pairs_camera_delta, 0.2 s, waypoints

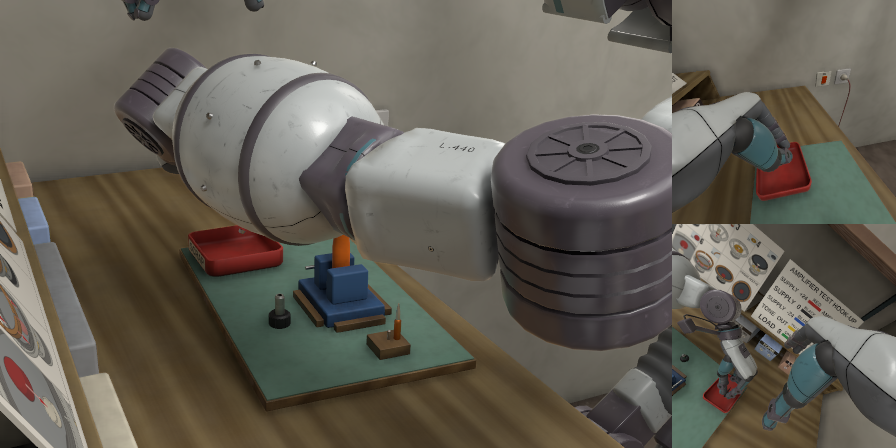R -161 -262 1015, -2 93 37, -84 19 -51, 119, tips 21 -14 152, 30 130 154, 6 130 155. L -120 -20 1057, 35 70 62, 50 43 -76, 0, tips 21 -47 153, 25 -68 155, 9 -56 79. Camera 451, 2 -93 -37

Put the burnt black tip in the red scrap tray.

R: position x=+0 y=+0 z=+0 | L: position x=-1 y=+19 z=+4 rotation rx=+0.0 ry=+0.0 rz=-0.1 thumb thumb_x=+2 thumb_y=-12 thumb_z=-4 index index_x=+2 index_y=+12 index_z=-4 middle middle_x=+0 middle_y=+0 middle_z=+0
